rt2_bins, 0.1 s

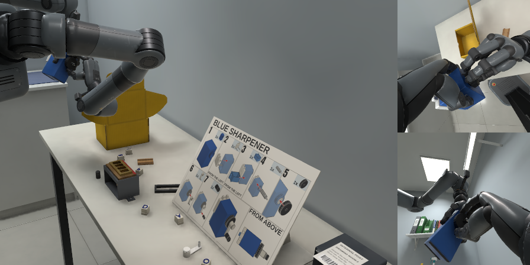R 434 39 362, 5 100 8, 40 -10 91, 38, tips 18 19 124, 26 73 125, 6 73 125, -14 43 56. L 428 83 355, -61 11 -79, -79 1 61, 51, tips 17 -15 124, 27 -82 125, 6 -83 125, -16 -83 121. Base. Camera -532 -1047 661, 81 46 -37, 50 -86 3

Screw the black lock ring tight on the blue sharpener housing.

0 128 128 128 128 128 128 193 127 121 129 129 131 128 128 132 129 128 128 128 128 128 128 128 128 128 158 128 128 128 128 128 128 128 128 128 128 128 128 128 128 128
